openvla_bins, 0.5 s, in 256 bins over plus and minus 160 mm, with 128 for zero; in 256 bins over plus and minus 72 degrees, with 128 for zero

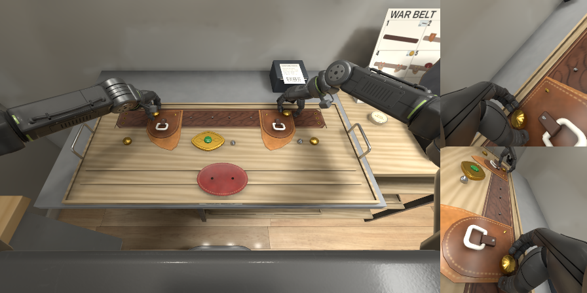R 241 -125 685, 1 56 83, -86 -42 30, 38, tips 12 14 105, 20 64 105, 5 64 105, -9 34 55, -18 33 49. L -231 -122 684, 0 49 87, -14 86 -49, 38, tips 12 -14 104, 20 -65 106, 6 -65 105, -8 -34 55, -18 -33 49. Base. Head 0 58. Camera 551, 0 -53 -85

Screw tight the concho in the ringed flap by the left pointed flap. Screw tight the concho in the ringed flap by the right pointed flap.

127 129 131 131 102 87 84 128 134 128 128 125 128 128 124 128 128 128 128 128 128 128 128 130 130 123 103 86 84 129 124 128 128 134 127 127 132 128 128 128 128 128 128 128 128 128 128 128 128
